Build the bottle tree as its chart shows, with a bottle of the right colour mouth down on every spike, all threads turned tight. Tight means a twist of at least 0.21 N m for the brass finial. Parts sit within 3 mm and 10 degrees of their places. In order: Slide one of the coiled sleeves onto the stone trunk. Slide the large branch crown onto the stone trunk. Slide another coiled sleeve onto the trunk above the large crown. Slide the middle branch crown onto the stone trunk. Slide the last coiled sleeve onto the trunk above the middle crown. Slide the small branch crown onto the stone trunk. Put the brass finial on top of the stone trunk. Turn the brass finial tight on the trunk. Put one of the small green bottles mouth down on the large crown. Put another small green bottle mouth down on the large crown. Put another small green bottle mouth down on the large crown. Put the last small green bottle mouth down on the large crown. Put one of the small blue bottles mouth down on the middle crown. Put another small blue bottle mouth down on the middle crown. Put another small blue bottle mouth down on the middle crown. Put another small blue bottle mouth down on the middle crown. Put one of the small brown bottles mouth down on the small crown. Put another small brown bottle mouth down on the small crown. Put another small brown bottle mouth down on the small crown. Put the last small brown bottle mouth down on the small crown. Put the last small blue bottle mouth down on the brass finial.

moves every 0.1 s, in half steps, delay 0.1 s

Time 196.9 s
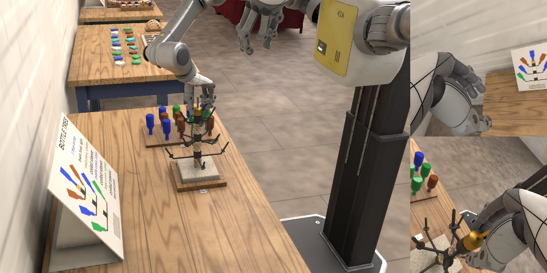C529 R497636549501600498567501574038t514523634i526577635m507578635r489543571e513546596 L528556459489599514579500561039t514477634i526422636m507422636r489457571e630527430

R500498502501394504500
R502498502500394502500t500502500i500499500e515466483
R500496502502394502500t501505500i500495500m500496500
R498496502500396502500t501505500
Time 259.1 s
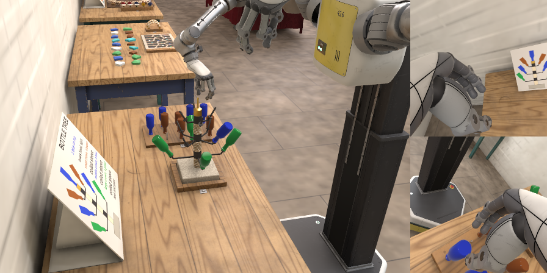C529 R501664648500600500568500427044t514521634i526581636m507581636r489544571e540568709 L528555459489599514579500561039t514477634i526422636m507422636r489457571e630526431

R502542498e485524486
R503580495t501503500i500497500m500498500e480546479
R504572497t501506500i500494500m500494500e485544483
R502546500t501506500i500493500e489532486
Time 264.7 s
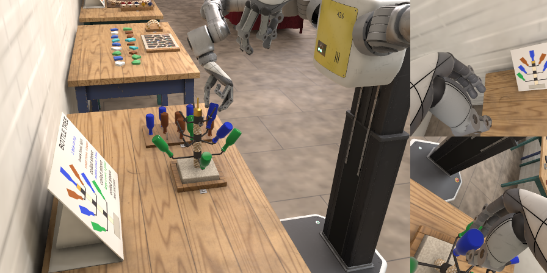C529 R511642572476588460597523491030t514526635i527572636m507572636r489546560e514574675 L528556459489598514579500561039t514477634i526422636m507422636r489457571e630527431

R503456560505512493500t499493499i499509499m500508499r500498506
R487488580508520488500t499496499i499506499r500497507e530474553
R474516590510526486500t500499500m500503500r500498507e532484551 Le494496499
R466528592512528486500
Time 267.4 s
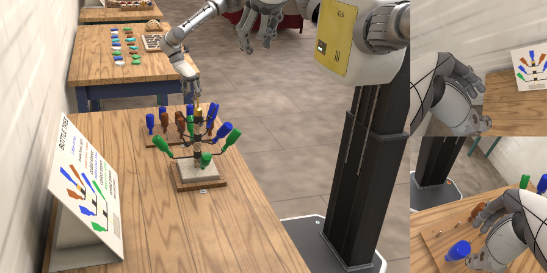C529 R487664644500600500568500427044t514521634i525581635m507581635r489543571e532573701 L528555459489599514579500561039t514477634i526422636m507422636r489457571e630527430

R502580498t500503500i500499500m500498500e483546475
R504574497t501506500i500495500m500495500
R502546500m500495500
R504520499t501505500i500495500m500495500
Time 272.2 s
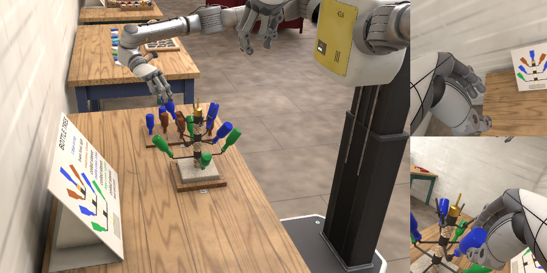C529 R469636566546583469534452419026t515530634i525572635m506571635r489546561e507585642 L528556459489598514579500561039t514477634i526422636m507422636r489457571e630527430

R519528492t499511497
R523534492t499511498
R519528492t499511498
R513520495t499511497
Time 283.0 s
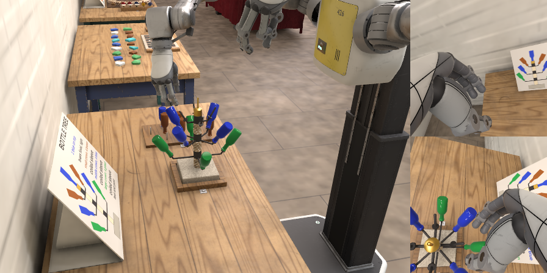C529 R478621546524593528478533408044t514521634i526581636m507581635r489544570e505549635 L528555459489598514579500561039t514477634i526422636m507422636r489457571e630526430

R506520607492520512500e521496612
R505534603494520509500e528500605
R507546601494522509500
R506554595492522512500
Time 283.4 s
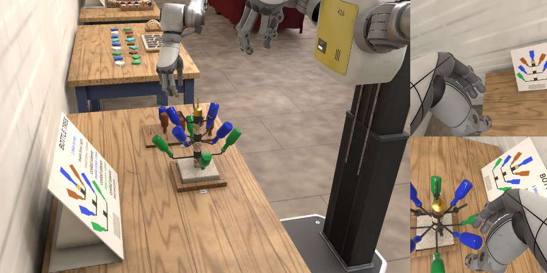C529 R479625569519596519461525411044t514521634i526581636m507581635r489544571e509547662 L528555459489598514579500561039t514477634i526422636m507422636r489457571e631526430

R505562591492520512500
R506568586492520512500
R507572580492520512500
R507574578492520512500
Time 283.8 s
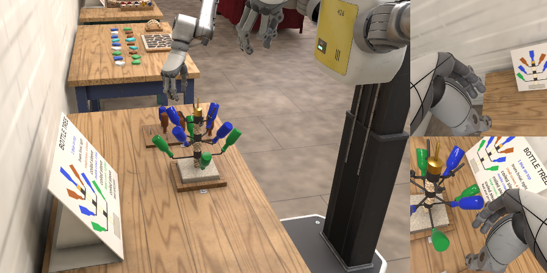C529 R479637586513598511447517417044t514521634i526581636m507581635r489544571e517555682 L528555459489598514579500561039t514477634i526422636m507422636r489457571e631526430

R504576577492520512500
R504580575492520514500
R504580575492520514500
R503560558494516509500
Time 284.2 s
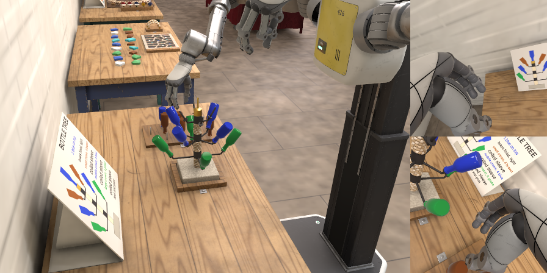C529 R479656604504600503432505427044t514521634i526581636m507581635r489543571e528570697 L528555459489598514579500561039t514477634i526422636m507422636r489457571e630526430

R503528528497508505500
R501506506
hold
hold
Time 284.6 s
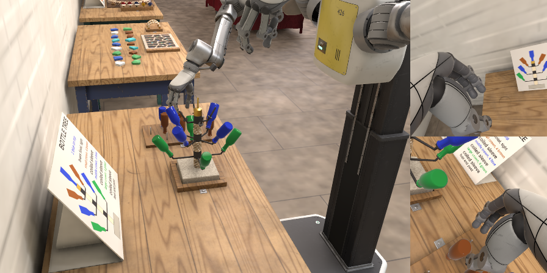C529 R479664612500600500427500432044t514521634i526581636m507581635r489543571e534578702 L528555459489599514579500561039t514477634i526422636m507422636r489457571e630526430

hold
hold
R500498500
R498500498
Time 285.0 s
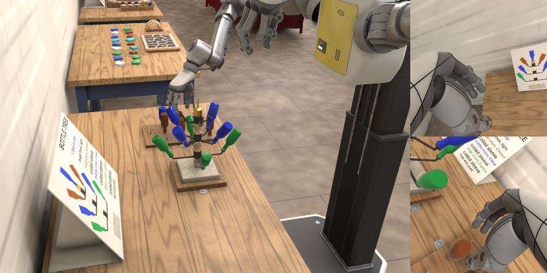C529 R479664612500600500427500432044t514521634i526581636m507581635r489543571e534578702 L528555459489599514579500561039t514477634i526422636m507422636r489457571e630526430

R500500498
hold
hold
R502540502
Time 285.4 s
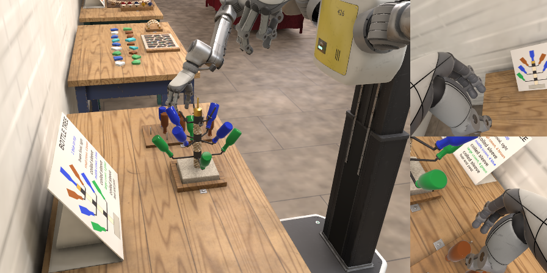C529 R479664611500600500427500432044t514521634i526581636m507581635r489543571e534578702 L528556459489599514579500561039t514477634i526422636m507422636r489457571e630526430

R502580502t500502500i500497500m500498500e499558484
R502576502t501505500i500494500m500495500e501556484
R502548502i500494500m500495500e502536489
R502524502t501504500i500493500m500495500
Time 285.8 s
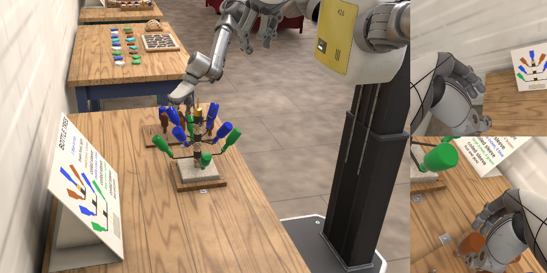C529 R479676611501600500427500432039t514523634i526578636m507579635r489543571e534587699 L528555459489599514579500561039t514477634i526422636m507422636r489457571e630526430

Rt501504500i500493500m500495500
Ri500493499m500495500
R502498502t500501500i500493499m500495500
Rt500499500i499499500m500495500
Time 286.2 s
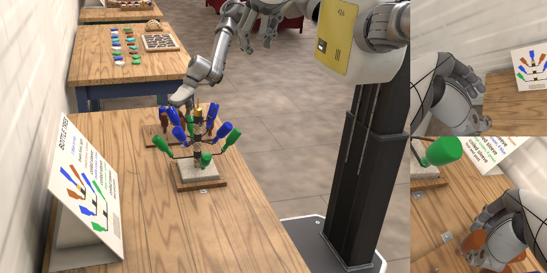C529 R479679611500600500427500432028t515526634i526570636m507571635r489543571e534589699 L528555459489598514579500561039t514477634i526422636m507422636r489457571e630526430

Rt500503500i499498500m500499500
Rt501509498i499497499m500499499r500500499
Rt501514497i499495498m500498498r500500497
R502492502t501510498
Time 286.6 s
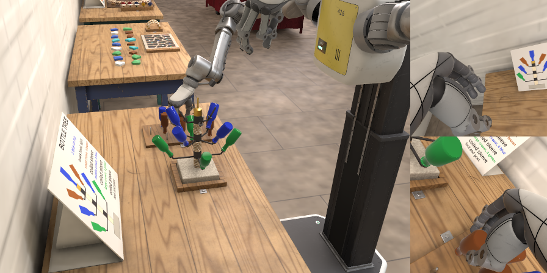C529 R479679611500600500427500432027t515527634i526569636m507570635r489544570e534589699 L528556459489599514579500561039t514477634i526422636m507422636r489457571e630526430

R502460502t500508499r500500497
R502424498t500508499r500500497
R498408480501500494500t501509498r500500497
R495406460502500487500t501511498i499494499m500496499r500500497
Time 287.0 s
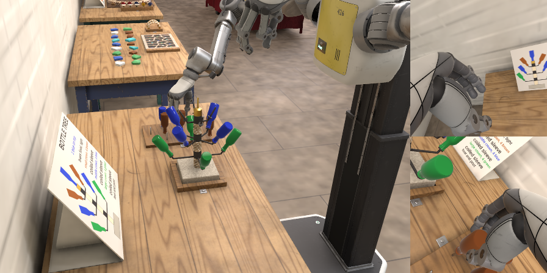C529 R479669611501600500427500432027t515527634i526569635m507570635r489544566e534583701 L528555459489599514579500561039t514477634i526422636m507422636r489457571e630526430

R492408445505498485500t501512497r500501497
R489412433505498483500t501512497i499493498r500501497e442426440
R488416427505498483500t500511497m500495498e443428433
R488416425505498483500t500511497r500501498
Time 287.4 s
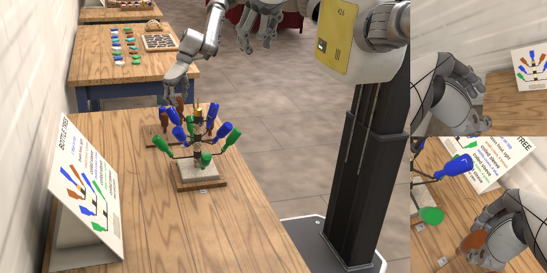C529 R477650598512599502428511431026t515528634i526570636m507571635r489545562e525568693 L528555459489599514579500561039t514477634i526422636m507422636r489457571e630526430

R488416425505498483500t500511497
R490418423505498483500t500511497r500501499
R489422421505500483500t500512498r499501499
R487424421503500485500t500512498
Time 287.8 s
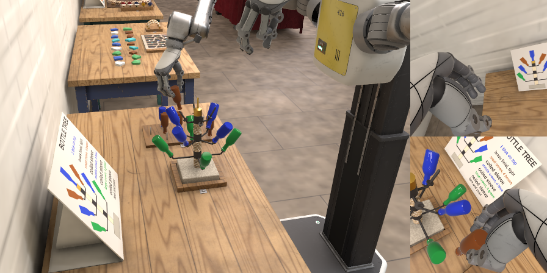C529 R475632581525597506431523431026t515527634i526569635m507570635r489546561e515555677 L528556459489599514579500561039t514477634i526422636m507422636r489457571e630526430

R487428419503498485500t500512498
R488434417505498483500t500512497e471470400
R487440411505500483500t500512497e473478389
R486452405503500485500t500512497e479492386
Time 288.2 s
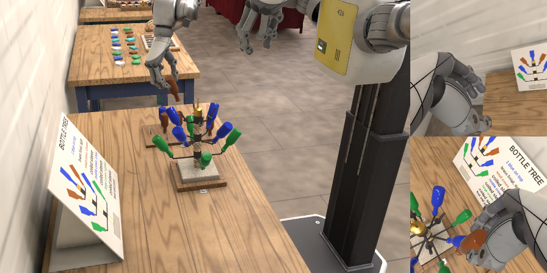C529 R472617563538592510435534432026t515527634i526569635m507570635r488546560e508547658 L528555459489599514579500561039t514477634i526422636m507422636r489457571e630526430

R485480401503498485500t500511498e482512373
R485504407503498485500t500511498e491524374
R492508445502500491500t500511498e497522419
R499502486t500512497e498510470
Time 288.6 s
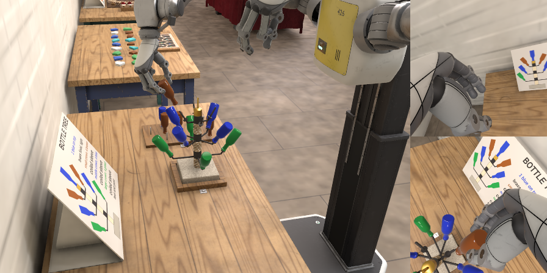C529 R469614542549586513441544432026t515527634i526569635m507570635r488546560e505548632 L528556458489599514579500561039t514477634i526422636m507422636r489457571e630526430

Rt500512497
Rt500512497
Rt500512497
R502500500t500512497
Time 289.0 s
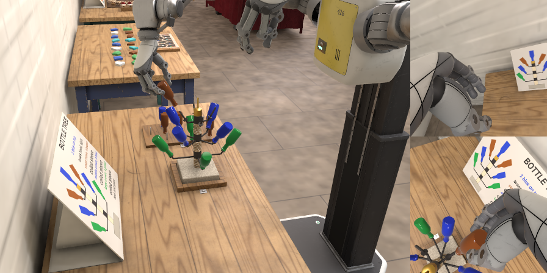C529 R469614542548587513441543432026t515527634i526569635m507570635r488546560e505549629 L528555459489599513579500561039t514477634i526422636m507422636r489457571e630526430

R502502498t500511497
Rt499511497
Rt499512497
Rt499512498
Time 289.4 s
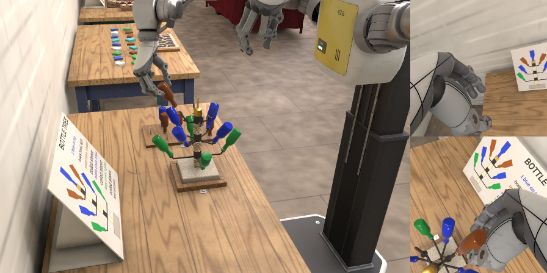C529 R469615541548587513441543432026t515527634i526569635m507570635r488546560e505549629 L528556458489598514579500561039t514477634i526422636m507422636r489457571e631526430

Rt499512498
Rt499512498
R507506503t499512497
R516520507t499512497m499496499
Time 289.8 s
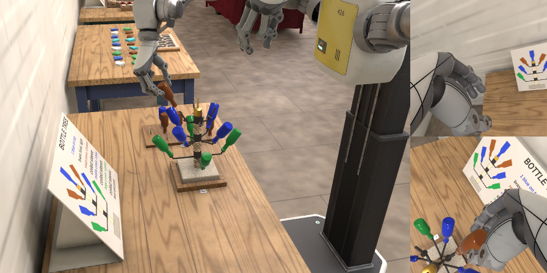C529 R469615541548587513440543432026t515527634i526569635m507570635r488546560e505549629 L528556459489598514579500561039t514477634i526422636m507422636r489457571e630526430

R518528511500500498500t499512497i500494498
R518526509t499511497
R520528507t499511497
R522532508t499511498
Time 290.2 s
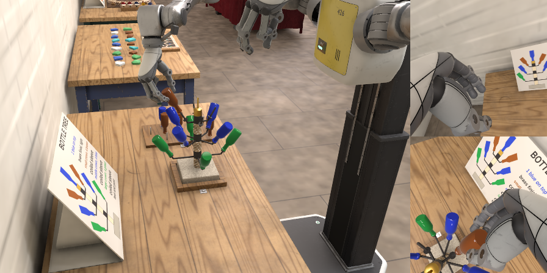C529 R473621542549586513441544432026t515528634i527569635m506571635r488546560e504551631 L528556459489598514579500561039t514477634i526422636m507422636r489457571e631526430

R520532508t499511498
R518526507t499511498
R513516506t499511497
Rt499511497
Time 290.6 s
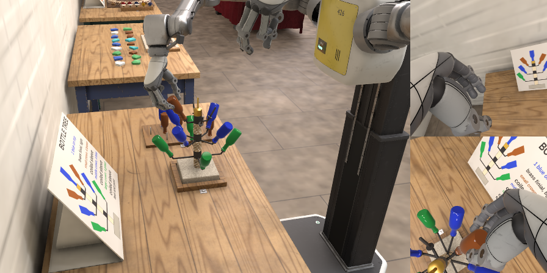C529 R477627543549586513441544432026t515528634i527569635m506571635r488546560e504555634 L528556459489598514579500561039t514477634i526422636m507422636r489457571e631526430

Rt499511497
Rt499511498
Rt499511498
Rt499511498
R503500504t499508498i499495499m500497499
R503498504t500503500i500498500m500499500
R501498504t500499500i500501500m500501500
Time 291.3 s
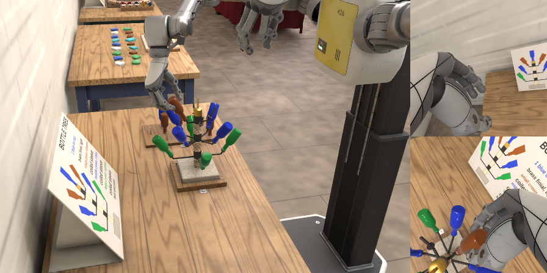C529 R477628543549586513441544432026t515528634i527569635m506571635r488546560e504555634 L528556459489598514579500561039t514477634i526422636m507422636r489457571e630526430

hold
R502496502t500499500i500501500m500501500
R498488500i500501500m500501500
R488474500e502488487
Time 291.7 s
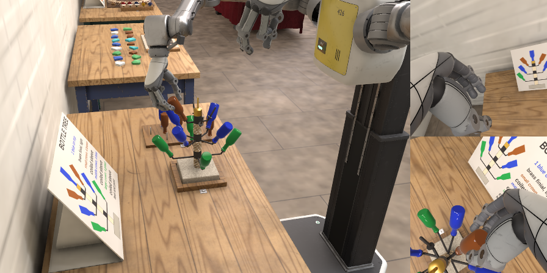C529 R477627543549586513441544432029t514526634i527571636m506572635r488546560e504555634 L528556459489598514579500561039t514477634i526422636m507422636r489457571e630526430

R472452505499498504500t499496500i500505500m500504500r500500501e502478487
R460440516497498507500t499494500i499509500m500508500r500498505e504476499
R464470549496496511500t499495500r501499506e502490534
R475510582495494515500t500498500m501504500r501499506e503504571
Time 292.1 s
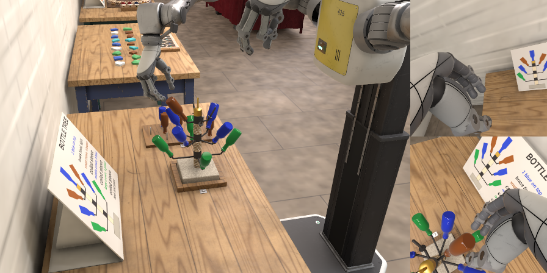C529 R469618545546588512440541431040t514521634i526578636m506578635r489545563e504550634 L528556459489598514579500561039t514477634i526422636m507422636r489457571e630526430

R486540596493494516500r500499506
R494550597492492514500
R499556592494492513500r500499503
R500556587495494515500
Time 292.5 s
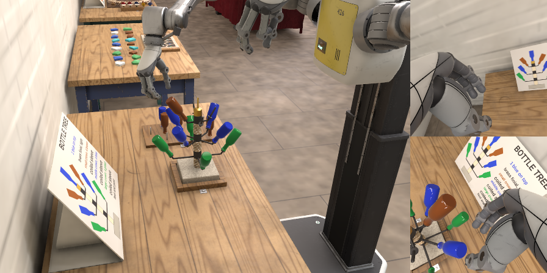C529 R466627565535593510440530426044t514520634i526580635m507581636r489544570e506553652 L528555459489599514579500561039t514477634i526422636m507422636r489457571e630526430

R500556587495494515500e522526575
R501556589495494515500e526526572
R501558591495492515500e529526570
R501558591493492516500
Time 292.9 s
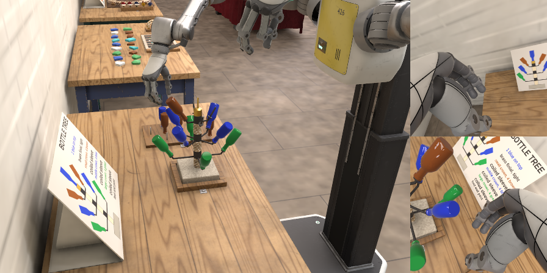C529 R465640584523597508441520422044t514520634i526580635m507581636r489543571e511558671 L528556459489598514579500561039t514477634i526422636m507422636r489457571e631526430

R499556590492494514500
R497554590494494513500
R497554590495494515500
R497554592495494515500
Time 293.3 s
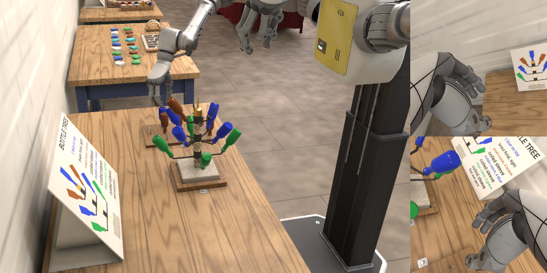C529 R463653604511599504444510418044t514520634i526580635m507581636r489543571e519565686 L528555459489598514579500561039t514477634i526422636m507422636r489457571e631526430

R495552593495494515500e532514541
R494546587495494515500
R496528554
R501510518498498502500
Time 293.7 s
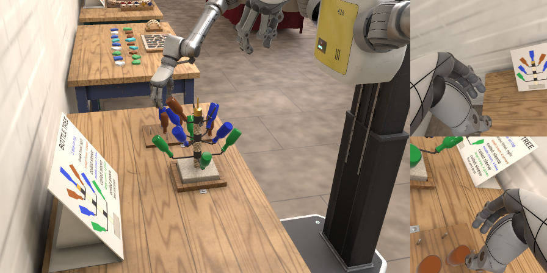C529 R461664622501600500447500415044t514520634i526580635m507581636r489543571e527568696 L528555459489599514579500561039t514477634i526422636m507422636r489457571e631526430

hold
hold
hold
hold
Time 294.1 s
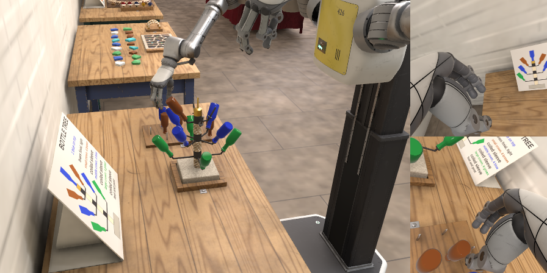C529 R461664623500600500447500415044t514520634i526580635m507581636r489543571e528568697 L528556459489599514579500561039t514477634i526422636m507422636r489457571e630526430

hold
R502496502
hold
hold
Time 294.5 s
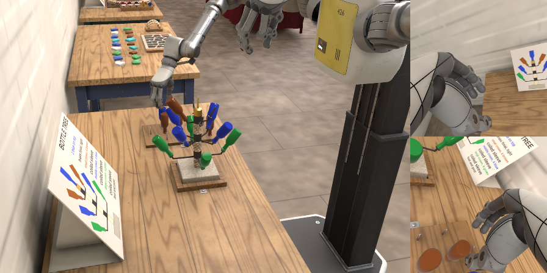C529 R461664623500600500447500415044t514520634i526580635m507581636r489543571e528568697 L528555459489599514579500561039t514477634i526422636m507422636r489457571e630526430

R504498499
hold
R502522500
R502564500
R502578500t501505500i500496500m500496500
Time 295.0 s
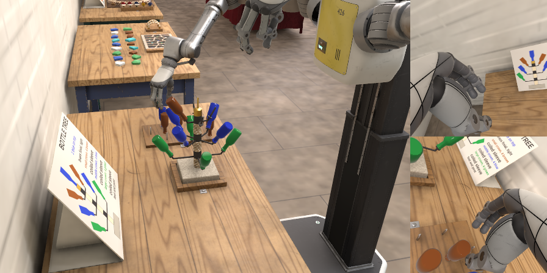C529 R461666623500600500447500415044t514520634i526580635m507581636r489543571e528569697 L528555459489599514579500561039t514477634i526422636m507422636r489457571e630526430

R502560500t501506500i500495500m500495500
R502534500t501506500i500495500m500495500
Rt501505500i500495500m500495500
R502500502t501505500i500495500m500495500
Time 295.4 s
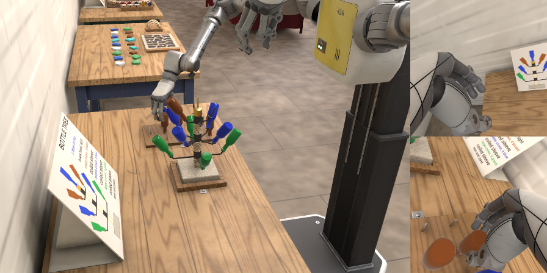C529 R461679623501600500447500415034t514526634i526576635m507576636r489543571e526578693 L528556459490599514579500561039t514477634i526422636m507422636r489457571e630526430

Rt501505500i500495500m500494500
Rt500500499i500494500m500499500
Rt500504499i499498500m500498499
Rt501510498i499498499m500497498r500500498
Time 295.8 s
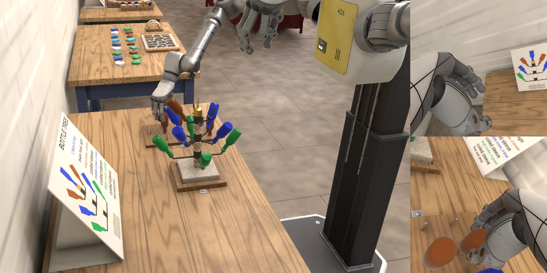C529 R461679623500600500447500415027t515528635i526571636m507572636r489543571e527579693 L528555459489598514579500561039t514477634i526422636m507422636r489457571e630526430

Rt501513497i499497498m500496498r500500497
Rt501510498i499497499r500500497
R504478499t501508498r500500497
R502440500t500508498i499496499r500500497
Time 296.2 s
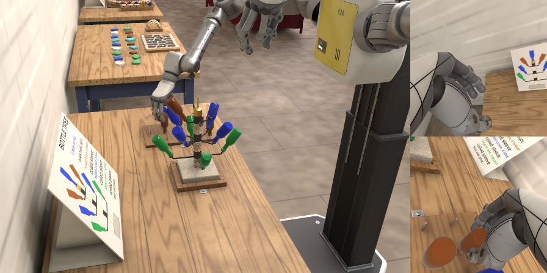C529 R461679623500600500447500415026t515530634i526571635m507572635r489543568e527579693 L528555459489599514579500561039t514477634i526422636m507422636r489457571e630526430

R508414488502500502500t500508498i499495499r500500497
R524408463506500501500t500509498r500501497
R536416442511500502500t501511498i500495499m499495499r500501497
R542424429513500502500t501512497i500494498m499494498r500501497
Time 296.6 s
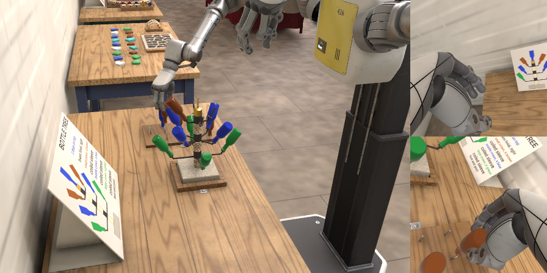C529 R463664619499600502447501415026t515529634i525571636m507572635r489544564e528571697 L528555459489599514579500561039t514477634i526422636m507422636r489457571e631526430

R547432424513498502500t500511497e477480476
R550434421511498502500t500511497m500494498r500501498e474482470
R555436423511498502500t500511497e471484465
R557438424513498504500t500511497r500502499e465482456
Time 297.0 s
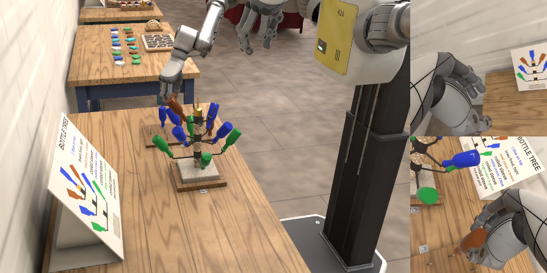C529 R473648603497599511448508415025t515530634i526571635m506571635r489545561e525567694 L528556459490599514579500561039t514477634i526422636m507422636r489457571e630526430

R559440424513498502500t500511497e464482450
R559438424511500502500t500511497e458478441
R559442424511500502500t500512497e458474430 Le496498501
R561446423513498502500t500511497
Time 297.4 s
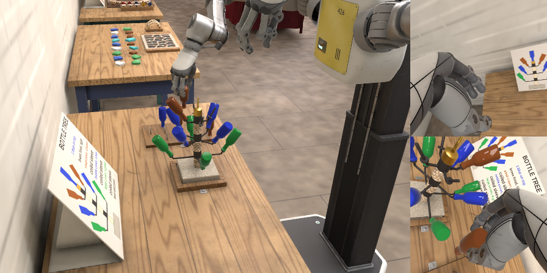C529 R485635587494598520448514416025t515530634i526571635m507571635r489547560e518563684 L528555459489599514579500561039t514477634i526422636m507422636r489457571e630525430

R561444421513498502500t500511498
R558446418513498502500t500511498
R557448416513498502500t500511497
R555452414513498504500t500512497
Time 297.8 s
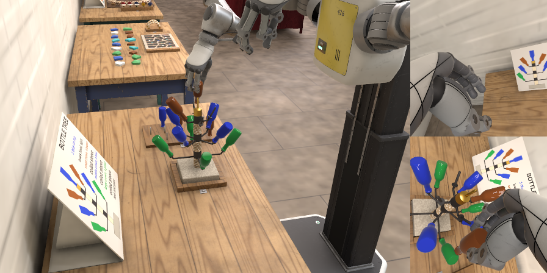C529 R498623570492595529448521417025t515529634i526571635m507571635r489547560e509557665 L528556459490599514579500561039t514477634i526422636m507422636r489457571e630526430

R548456408513500504500t500512497e478458374
R539464403513500502500t500511497e489460366
R526474398511498502500t500511497e498470370
R507486395511498504500t500511497e506486371
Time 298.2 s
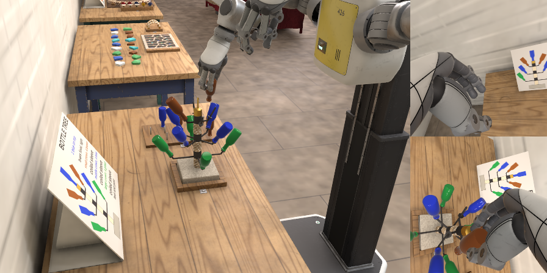C529 R507615552490592537448527419025t515530634i526571635m507571635r489547560e505548637 L528555459489599514579500561039t514477634i526422636m507422636r489457571e630526430

R489498396511498504500t500511497e513502375
R473510397511498504500t500511497e520512380
R472512426507498503500t500511497e519510415
R484506468t500511498
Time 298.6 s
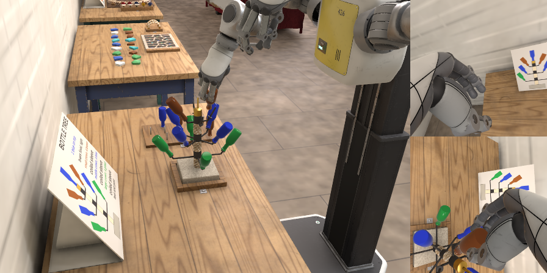C529 R506613526488587548448535422025t515530634i526571635m507571635r489547560e508546609 L528556459489599514579500561039t514477634i526422636m507422636r489457571e630526430

R496498499498500502500t499511498
Rt499511498
R501498506t499512497
Rt499512497
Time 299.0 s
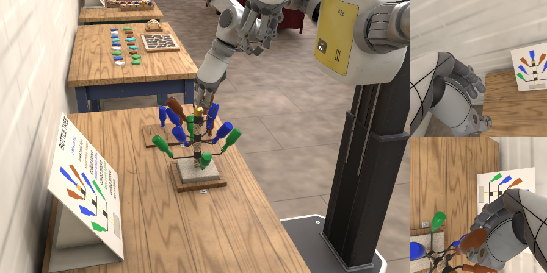C529 R504614522487586549448536422025t515529634i526571635m507571635r489547560e509547605 L528555459489599514579500561039t514477634i526422636m507422636r489457571e630526430

Rt499512497
R498500500t499512497
Rt499512497
Rt499512497
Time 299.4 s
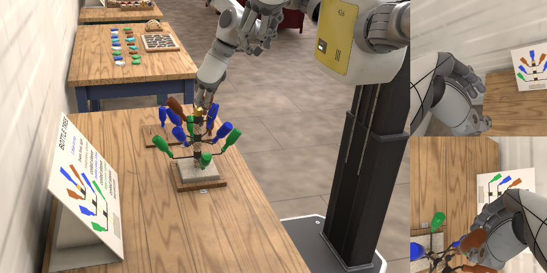C529 R504615521487586549448536422025t515530634i526571635m507571635r489547560e509547605 L528556459489598514579500561039t514477634i526422636m507422636r489457571e630526430

Rt499512497
Rt499512497
R503500504t499512497
R502512512499498504500t499512497m500495499
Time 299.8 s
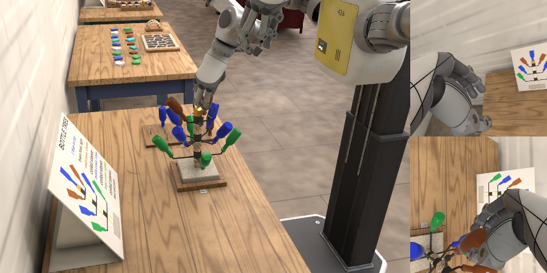C529 R503615522487586548448536422025t515530634i526571635m507571635r489547560e509547605 L528556459489598514579500561039t514477634i526422636m507422636r489457571e630526430

R502524522499496506500t499512497
R499526525t499511497m500495498
R498526523t499511497
R498530521t499511497
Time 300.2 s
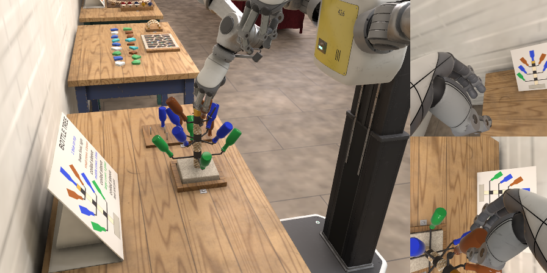C529 R503619525484586548449534421025t515530634i526571635m507571636r489547560e508550608 L528556459489598514579500561039t514477634i526422636m507422636r489457571e630526430

R498534521t499511497
R498530521t499511497
R497520517t499511497
R500510510t499511497
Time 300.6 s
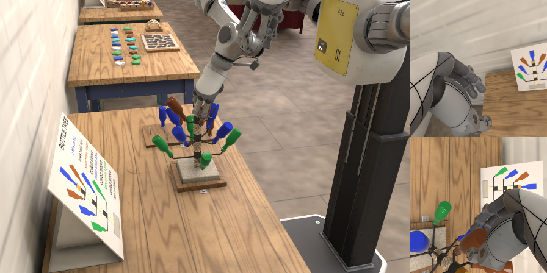C529 R502627529484586548449534421025t515530634i526571635m507571635r489547560e507554611 L528556459489598514579500561039t514477634i526422636m507422636r489457571e630526430

Rt499511497
Rt499511498
Rt499511498
Rt499512497
